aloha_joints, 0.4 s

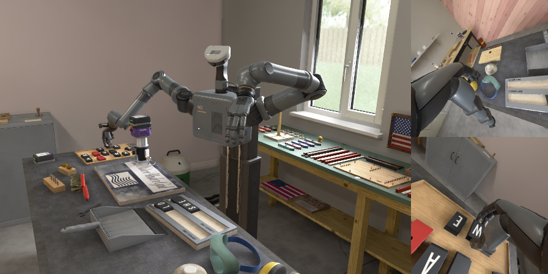R joints 69 121 -121 102 56 -49 119, 265 -761 40, -1 -2 -100, -19 -98 2, 42, tips 17 17 123, 26 76 124, 6 76 124, -13 40 61. L joints 69 133 -52 115 -77 70 -145, 427 412 358, 0 1 -100, -90 -43 -1, 96, tips 17 13 122, 29 -106 123, 6 -107 125, -18 -107 121. Torso joints 703. Base. Camera 1333 1165 674, -68 -68 -27, -71 71 1
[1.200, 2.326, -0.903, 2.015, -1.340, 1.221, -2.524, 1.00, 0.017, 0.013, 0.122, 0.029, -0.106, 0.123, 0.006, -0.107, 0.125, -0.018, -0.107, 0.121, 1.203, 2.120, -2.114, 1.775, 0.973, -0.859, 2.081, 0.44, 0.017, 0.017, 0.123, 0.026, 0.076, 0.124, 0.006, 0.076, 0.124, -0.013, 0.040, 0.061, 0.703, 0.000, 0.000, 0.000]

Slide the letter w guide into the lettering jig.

[1.199, 2.323, -0.901, 2.014, -1.342, 1.222, -2.523, 1.00, 0.017, 0.013, 0.122, 0.029, -0.106, 0.123, 0.006, -0.107, 0.125, -0.018, -0.107, 0.121, 1.293, 2.331, -1.924, 1.946, 1.011, -0.930, 1.678, 0.29, 0.018, 0.031, 0.121, 0.026, 0.070, 0.124, 0.006, 0.070, 0.123, -0.013, 0.041, 0.057, 0.704, 0.000, 0.000, 0.000]
